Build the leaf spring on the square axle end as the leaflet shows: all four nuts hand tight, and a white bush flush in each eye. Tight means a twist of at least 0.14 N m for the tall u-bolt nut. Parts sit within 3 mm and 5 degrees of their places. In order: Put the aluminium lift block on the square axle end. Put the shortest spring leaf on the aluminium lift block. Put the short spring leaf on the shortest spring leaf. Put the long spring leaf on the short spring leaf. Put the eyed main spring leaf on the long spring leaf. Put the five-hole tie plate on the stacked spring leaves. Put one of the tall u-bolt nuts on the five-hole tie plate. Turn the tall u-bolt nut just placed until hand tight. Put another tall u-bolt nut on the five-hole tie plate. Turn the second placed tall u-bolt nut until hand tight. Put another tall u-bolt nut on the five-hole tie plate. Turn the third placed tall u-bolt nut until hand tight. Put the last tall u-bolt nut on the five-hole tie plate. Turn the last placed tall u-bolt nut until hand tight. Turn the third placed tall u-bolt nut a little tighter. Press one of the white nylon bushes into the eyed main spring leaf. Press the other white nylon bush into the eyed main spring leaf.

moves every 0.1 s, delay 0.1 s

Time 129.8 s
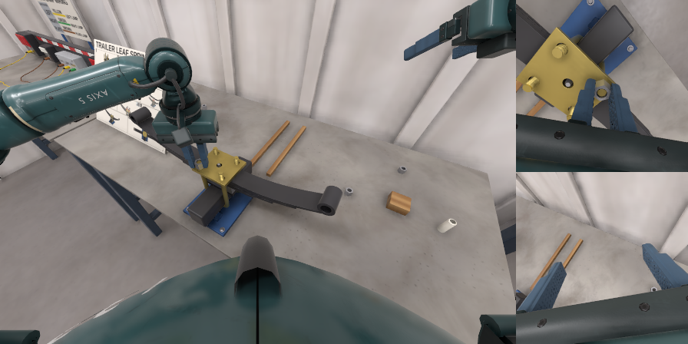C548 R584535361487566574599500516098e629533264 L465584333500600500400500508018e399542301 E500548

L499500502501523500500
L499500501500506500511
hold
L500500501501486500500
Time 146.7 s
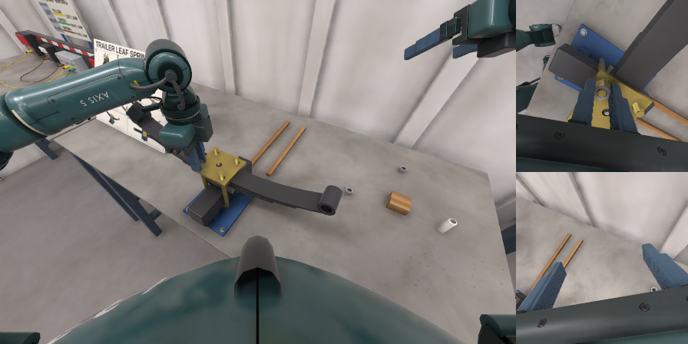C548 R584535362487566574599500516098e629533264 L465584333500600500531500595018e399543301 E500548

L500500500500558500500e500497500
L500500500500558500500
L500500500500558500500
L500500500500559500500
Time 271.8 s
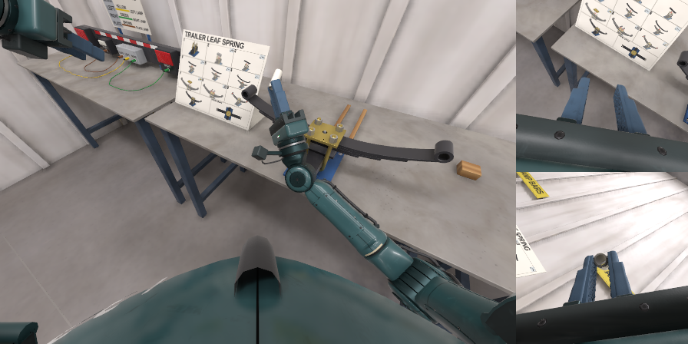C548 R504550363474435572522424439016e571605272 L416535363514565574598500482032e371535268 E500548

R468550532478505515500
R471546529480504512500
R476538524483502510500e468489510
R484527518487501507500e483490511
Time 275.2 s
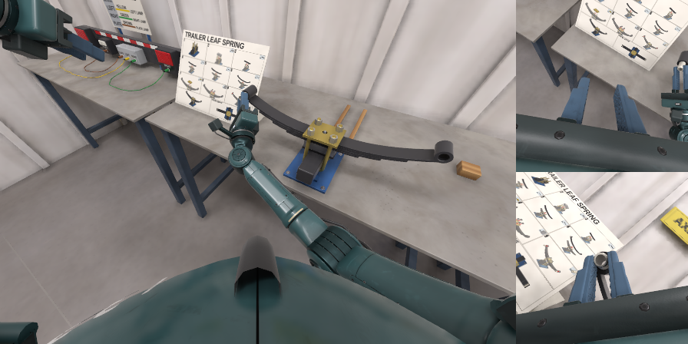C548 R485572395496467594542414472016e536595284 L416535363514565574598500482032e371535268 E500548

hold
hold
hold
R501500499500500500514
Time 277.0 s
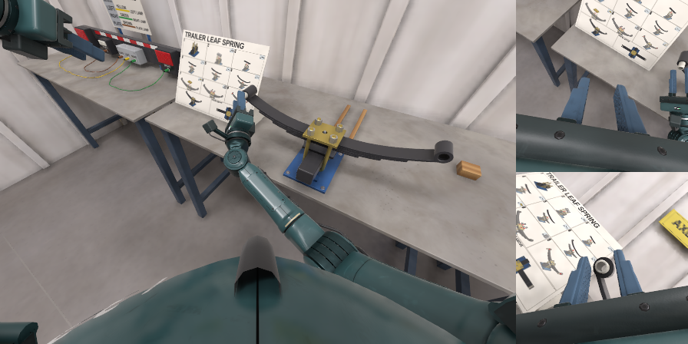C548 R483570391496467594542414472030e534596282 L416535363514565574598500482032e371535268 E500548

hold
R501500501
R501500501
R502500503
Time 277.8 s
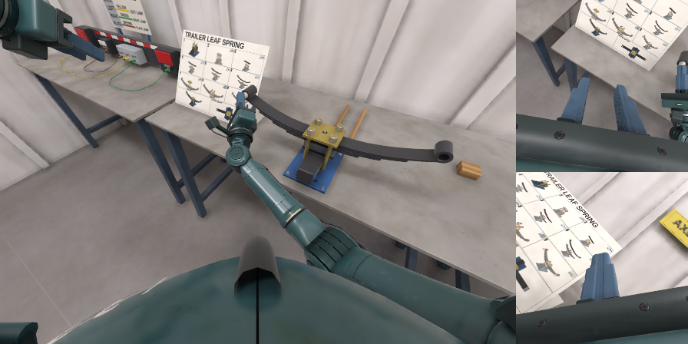C548 R484569394496467594542414472000e535595284 L416535363514565574598500482032e371535268 E500548

R505501507
R505500506
R504500505
R503500505
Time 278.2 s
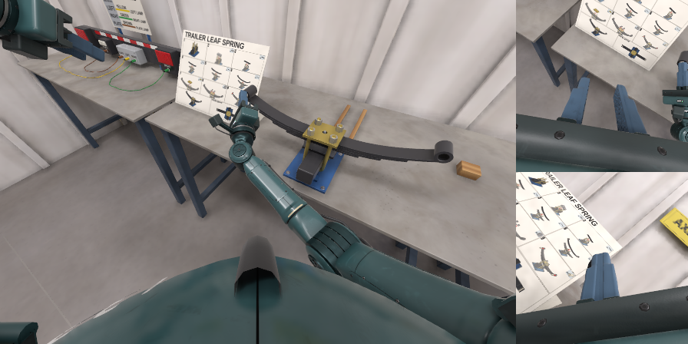C548 R485570397496467594542414472000e536594286 L416535363514565575598500482032e371535268 E500548

R504500506
R504500506
hold
R504500506
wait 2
R501500502
R497500496
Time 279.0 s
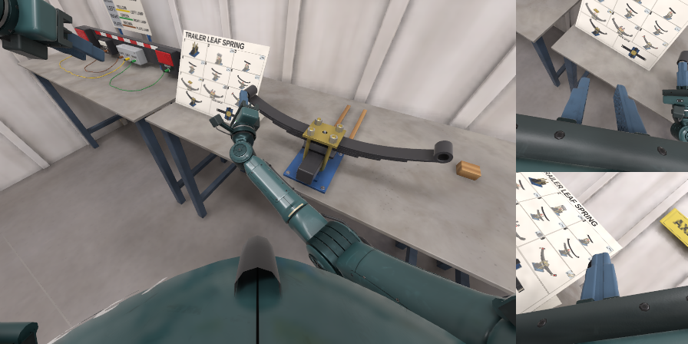C548 R486570397495467594542414472000e536594286 L416535363514565575598500482032e371535268 E500548

R490501485e496506491
R485501477e495510486
R486500479e494508487
R491500486e495505491
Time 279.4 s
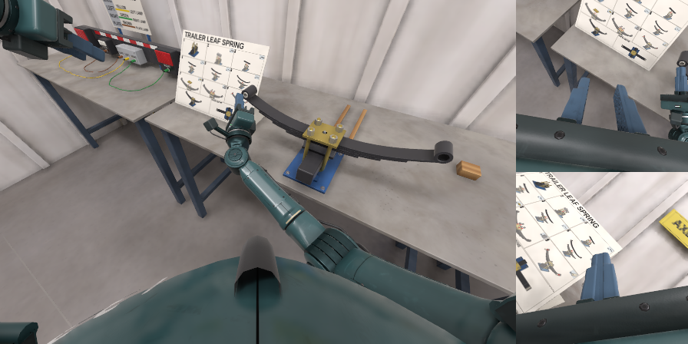C548 R482570391496467594542414472000e534596283 L416535363514565574598500482032e371535268 E500548

R496500493
hold
hold
hold
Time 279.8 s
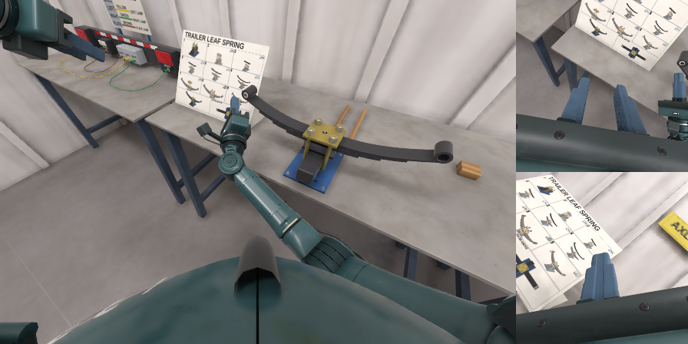C548 R480570387496467594542414472000e533597280 L416535363514565574598500482032e371535268 E500548

Re504499505
R500499501e513496512
Re518493518
R501499501e519490520
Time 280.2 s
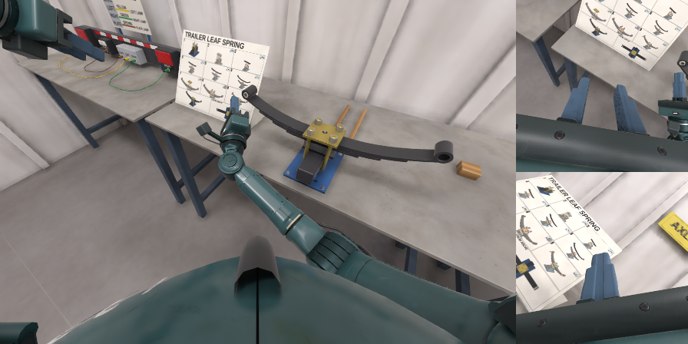C548 R480570387496467594542414472000e536597282 L416535363514565574598500482032e371535268 E500548

R501499501e518488520
R500498500e517485520
R500499500500501500500e515483520
R501498501e513481520
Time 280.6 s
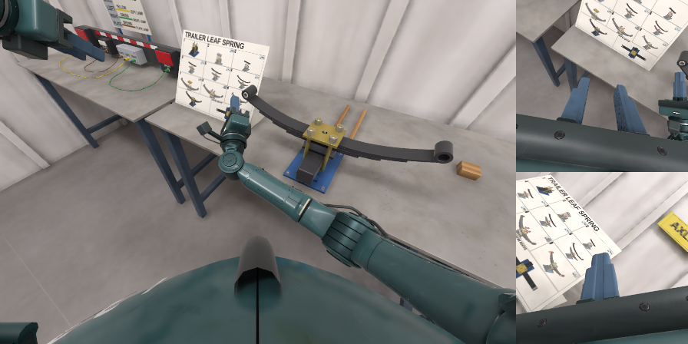C548 R480570387496467594542414472000e544592291 L416535363514565575598500482032e371535268 E500548

Re512480520
R500498501e510478519
Re506482514
hold
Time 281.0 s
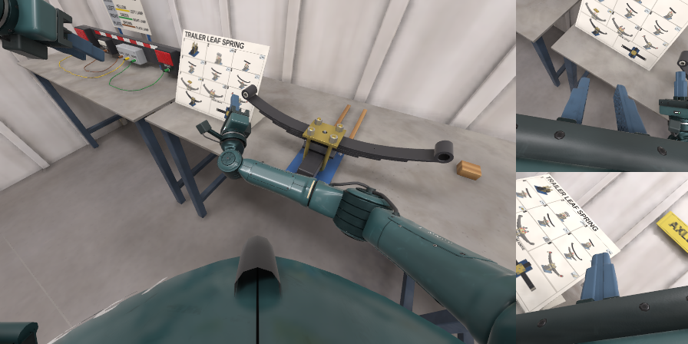C548 R480570387496467594542414472000e549583299 L416535363514565574598500482032e371535268 E500548

hold
R500500500
hold
R500500500500500500540
R502496501500499499540
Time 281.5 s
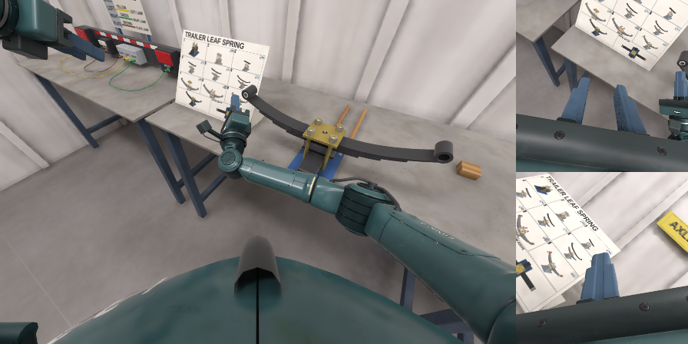C548 R480570388496468595542413472000e549581301 L416535363514565574598500482032e371535268 E500548

R505490502500497497540
R512480505500495492538
R518470508499492487500e542482511
R525461511499489482500e555470513
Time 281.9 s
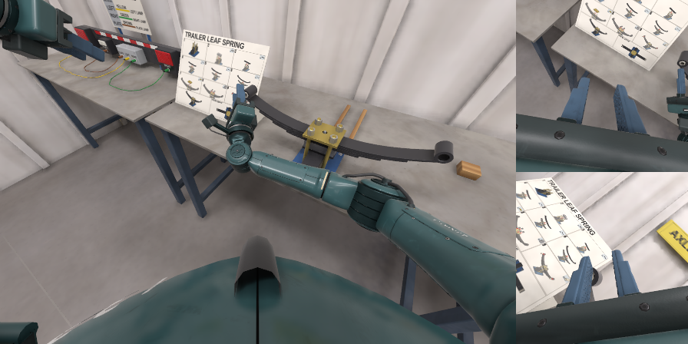C548 R483564389488469594536410475031e556579302 L416535363514565574598500482032e371535268 E500548

R531457513498487479500e562460510
R536463515497486477500e562454504
R541472517497486476500e559448498
R547485518496487477500
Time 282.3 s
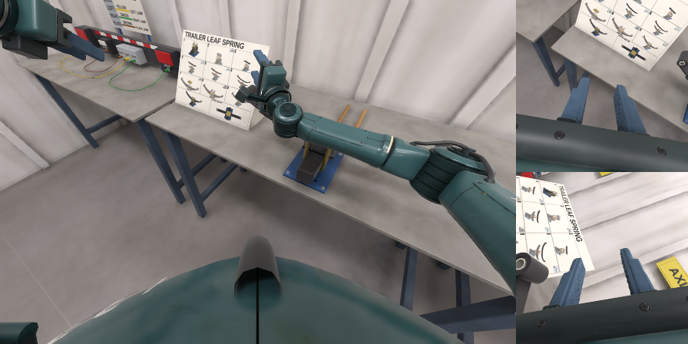C548 R497549395462480590509402482046e580564306 L416535363514565575598500482032e371535268 E500548

R552495519494489478500e544445488
R555504518493490480500e535444487
R556510515492492482500e524453487
R558517512490494485500
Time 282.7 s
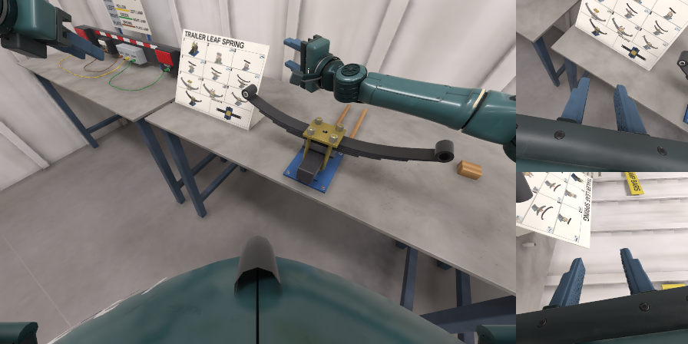C548 R520548403445502584479403489046e599540301 L416534363514565574598500482032e371534268 E500548

R559520509489495487500e516486488
R559526504487496490500e516502487
R559526500485498492500e516508486
R558525493484500494500
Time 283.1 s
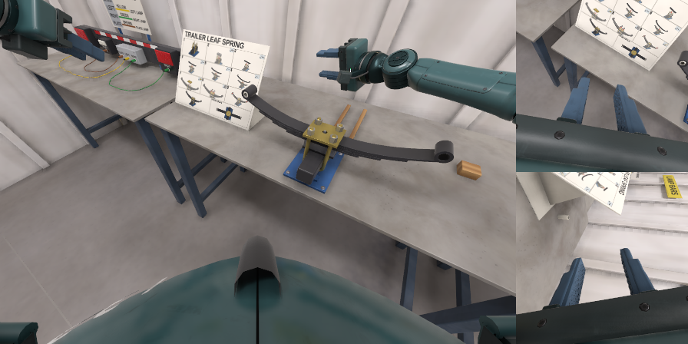C548 R546557406442527577462407504046e607534295 L416535363514565574598500482032e371535267 E500548

R557524487484500497500
R556522481482501499500
R554522475480502501500
R551517469480503503500e516492480
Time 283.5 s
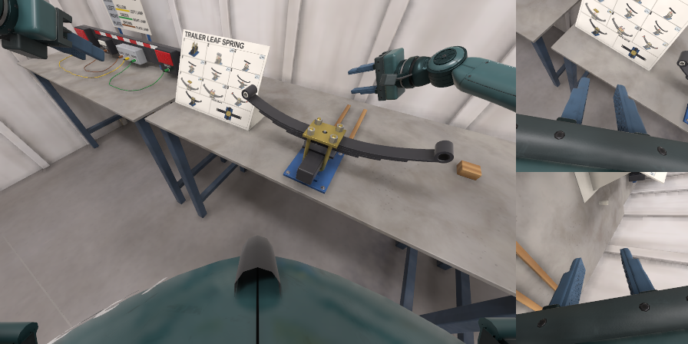C548 R570567400445548568459413528046e614535289 L416535363514565574598500482032e371535268 E500548

R549515464479503504500
R546512459477504505500
R544511455476504505500
R542507452476504505500
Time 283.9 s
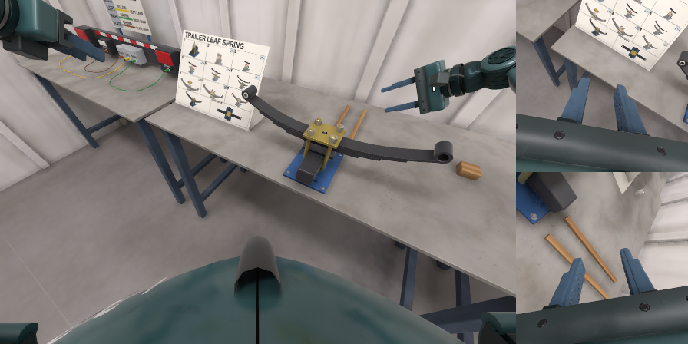C548 R592574384445565553467425557046e621533280 L416535363514565574598500482032e371535267 E500548

R540504449475505505500
R538505447474505504500e509493483
R535505447474505503500e507493486
R534509447473506501500e505495487
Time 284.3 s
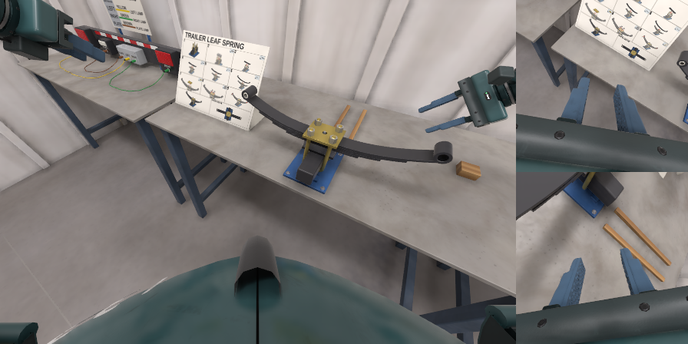C548 R610576362444577531476450583046e626531271 L416535363514565575598500482032e371535267 E500548

R534514447473506499500
R532517451474505497500
R527518458477504497500
R519515469483503497500
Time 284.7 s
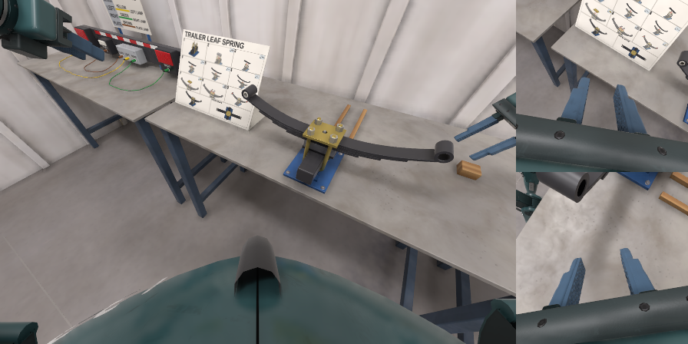C548 R624581340448585504484485598046e628530266 L416535363514565575598500482032e371535268 E500548

R512510481489502498500
R507505490494501499500
hold
R500501500
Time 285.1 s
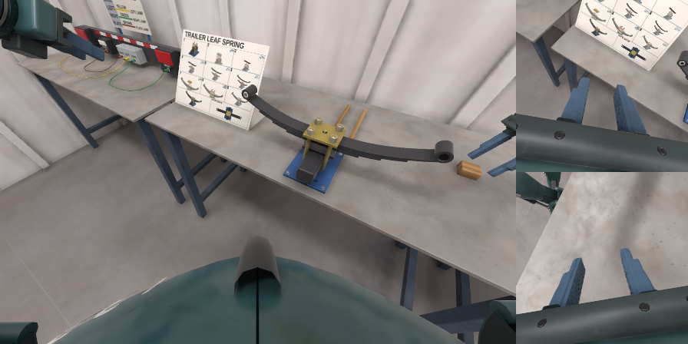C548 R630585332450586494487500599046e628531266 L416535363514565575598500482032e371535268 E500548

hold
hold
B503500504
B511499513
B522497525
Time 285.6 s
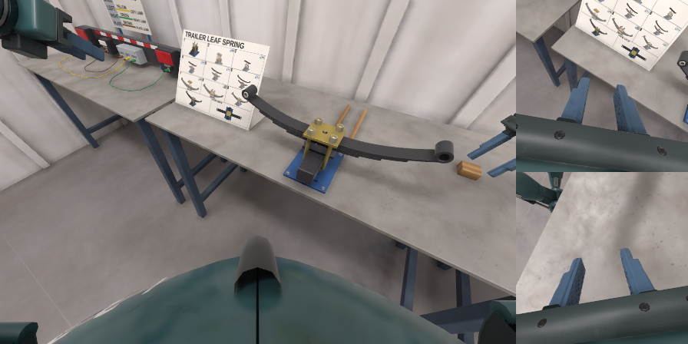C548 R629585332450586494487500599046e628531266 L416534363514565575598500482032e371535268 E500548

B532496537
B541496547
B549496556
B556496564
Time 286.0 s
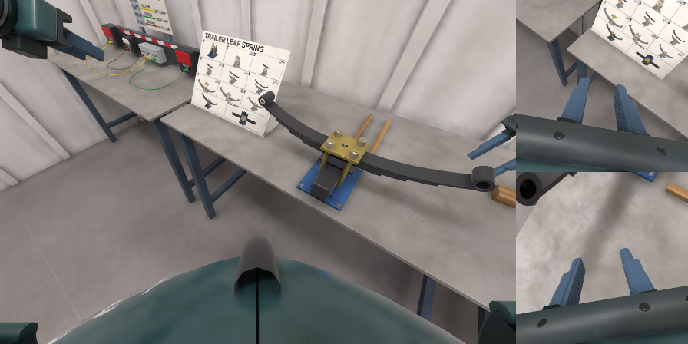C548 R629585332450586494487499599046e628531266 L416534363514565575598500482032e371535268 E500548

B561496570
B565496574
B568496578
B568496578
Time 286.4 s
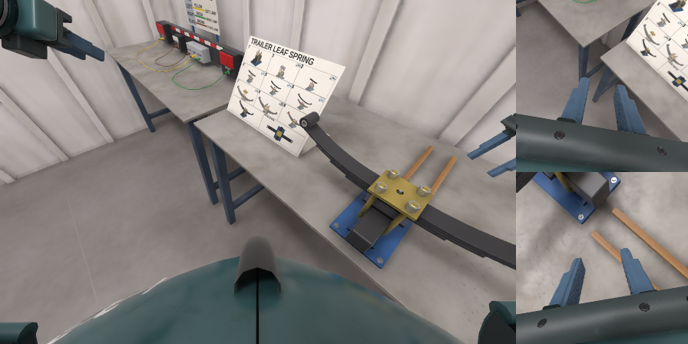C548 R629585332450586494487500599046e628531266 L416534363514565575598500482032e371535268 E500548

B567497577
B563497573
B559496569
B554496564
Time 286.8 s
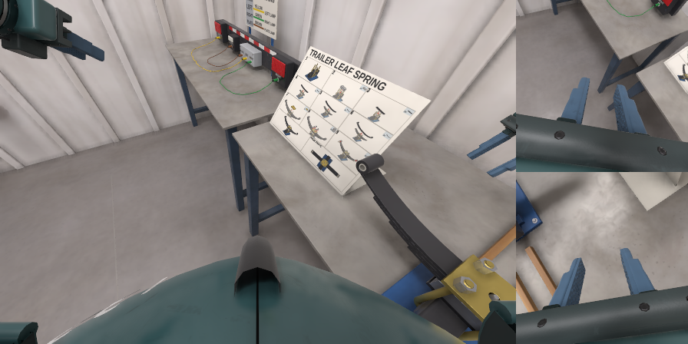C548 R629585332450586493487500599046e628531266 L416535363514565574598500482032e371535267 E500548

B547496555
B539497544
B530497534
B520498523
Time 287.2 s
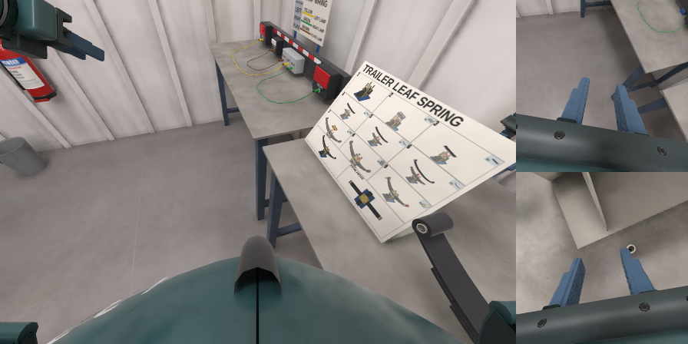C548 R629585332450586493487500599046e628531266 L416535363514565574598500482032e371535267 E500548

B509499511
hold
hold
hold
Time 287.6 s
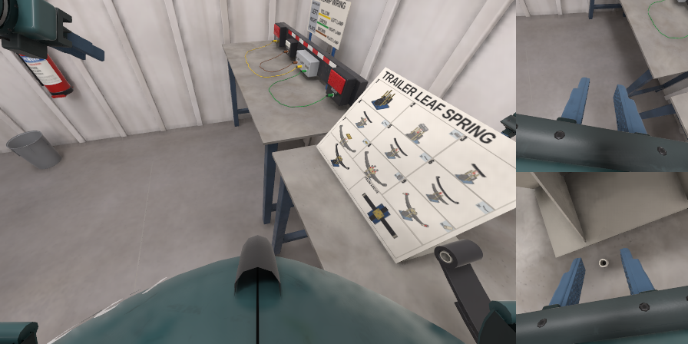C548 R629585332450586493487500599046e628531266 L416535363514565574598500482032e371535268 E500548

hold
hold
hold
R496511499
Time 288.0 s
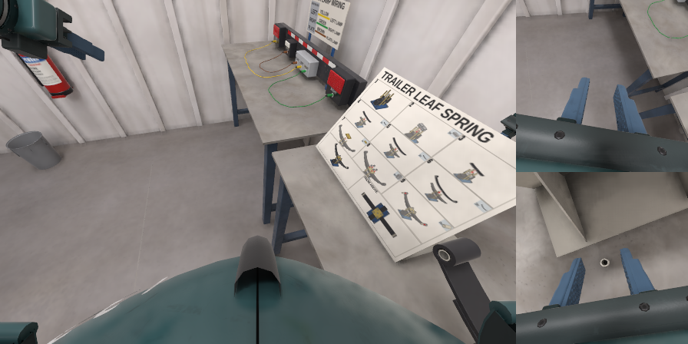C548 R629585332450586494487500599046e628531266 L416535363514565574598500482032e371535268 E500548

R491523499500499499500
R489528499
R490525499500499500500
R494515499500499500500
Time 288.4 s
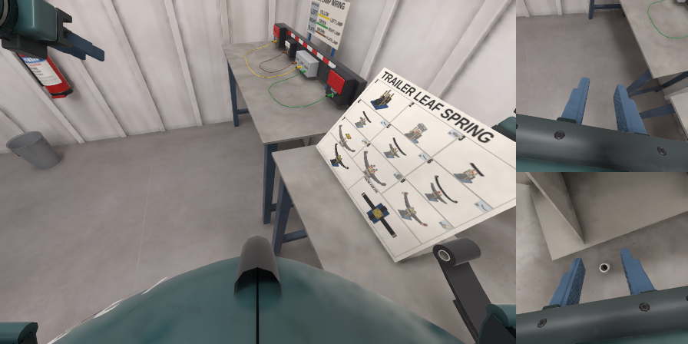C548 R626593332450587493486500599046e629533265 L416535363514565574598500482032e371535268 E500548

hold
hold
hold
R504506499
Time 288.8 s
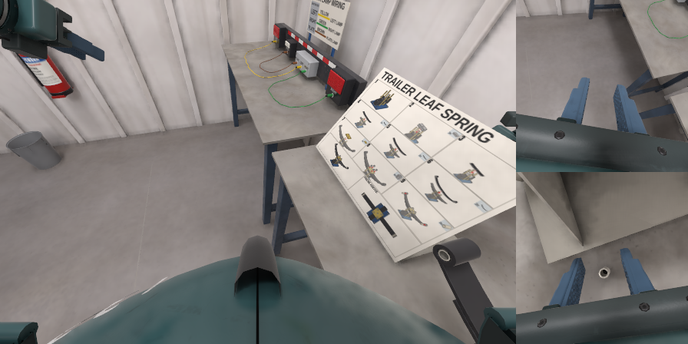C548 R625597332450587493485500599046e629534265 L416535363514565574598500482032e371535268 E500548

R509514498
R511521498499500499500
R509525498
R505526499
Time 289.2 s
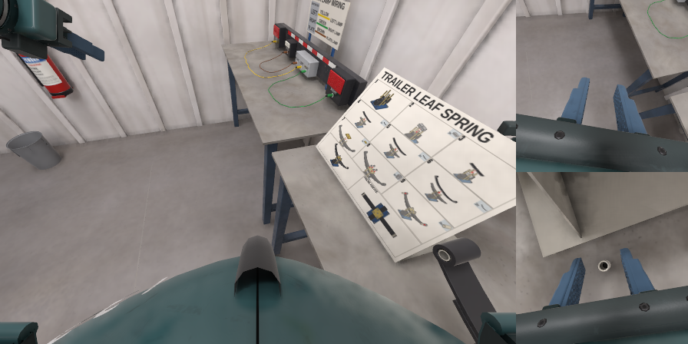C548 R628604331451587492485501599046e628536267 L416535363514565574598500482032e371535268 E500548

R502523500
R501516500
R500510500
R500505500
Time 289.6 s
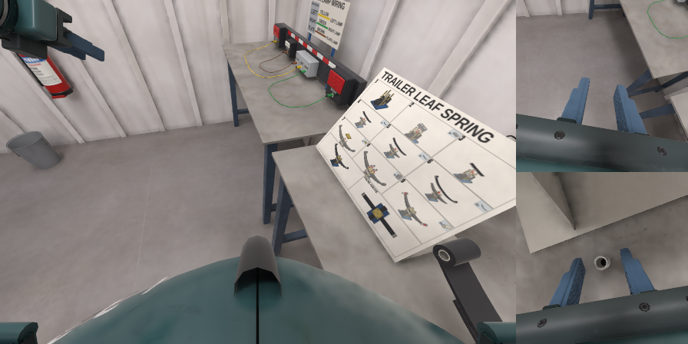C548 R629612331451587492485501599046e627540269 L416535363514565574598500482032e371535268 E500548

hold
hold
R500500500500500500460
R500500500500500500460
R500500500500500500460
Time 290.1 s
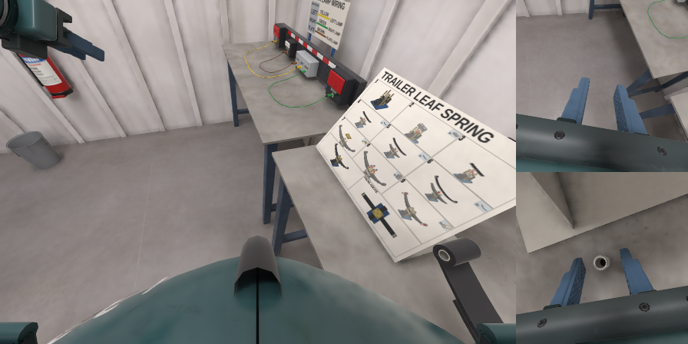C548 R629613331451587492485501599040e627540270 L416535363514565574598500482032e371535268 E500548

R500500500500500500464
hold
hold
R500499500
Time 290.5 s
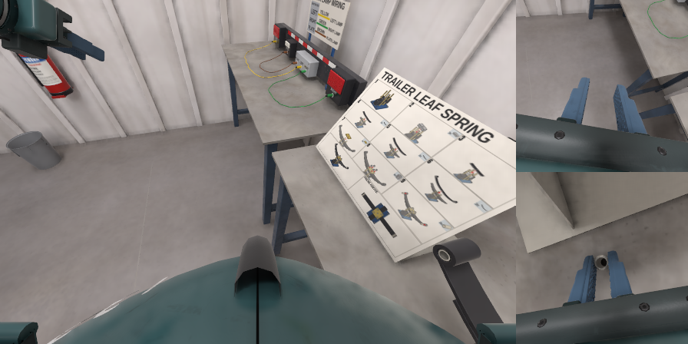C548 R629613331451587492485501599017e627540270 L416535363514565574598500482032e371535268 E500548

R500496500
R500491500
R499483502501499499500e503490495
R497475504502497498500e502487494
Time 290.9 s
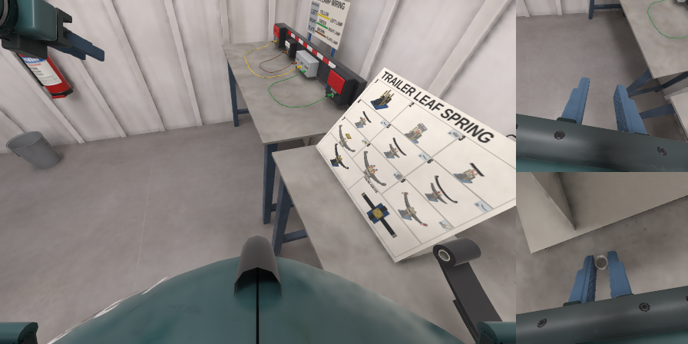C548 R629610331451587492485501599016e627540269 L416535363514565574598500482032e371535268 E500548

R494466510505493495500e502484494
R492459515508489493500
R489454522512485490500
R487452527514482488500
